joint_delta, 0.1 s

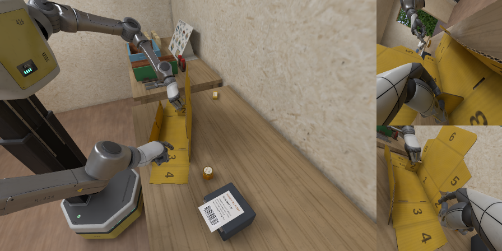R joints 52 73 -93 105 -9 -6 85, 587 -261 91, 15 14 -98, 72 66 20, 0, tips 27 86 102, 31 119 131, 5 43 74, -11 40 63. L joints 57 50 -93 85 -24 7 56, 654 112 52, 48 -12 -87, -1 99 -14, 0, tips 17 -36 121, 21 -51 120, 7 -49 68, -11 -46 60. Torso joints 823. Base. Camera 718 -643 614, -4 74 -67, 100 0 -6

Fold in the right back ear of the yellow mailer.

R468481530491511427528500t500500500i500500500m501500497r500501500 L488490509482501512490500t503475489i504517488m500500500r500501500 T499 B500500500
